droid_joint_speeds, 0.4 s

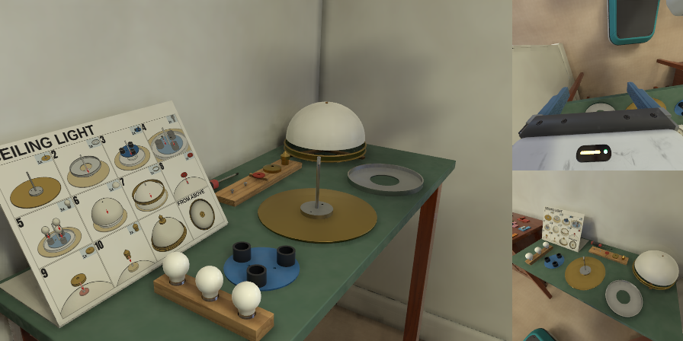R joints 56 11 113 0 56 -56, 308 -362 292, 0 0 -100, 0 100 0, 110. Torso joints 516. Base. Camera 142 744 497, 61 -70 -37, -76 -65 -1

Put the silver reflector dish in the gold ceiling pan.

[-0.01, 0.01, -0.01, -0.01, 0.00, 0.01, 0.00, 0.000, 0.021, 0.000, 0.000]
